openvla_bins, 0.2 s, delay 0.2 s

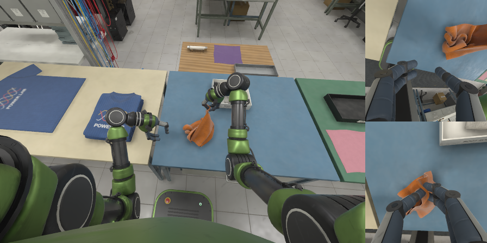R 150 -77 805, -6 40 91, 100 7 3, 0, tips 0 -8 146, 12 2 147, -12 3 146. L -103 64 710, 42 51 75, 86 -49 -14, 35, tips 0 27 146, 12 -26 146, -12 -26 146. Base. Camera 1601, 0 -52 -85

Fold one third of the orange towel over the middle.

132 108 97 155 116 122 0 128 128 128 128 128 128 128 128 128 129 128 128 128 128 128 71 128 128 128 128 128 128 128 128 128 128 128 128
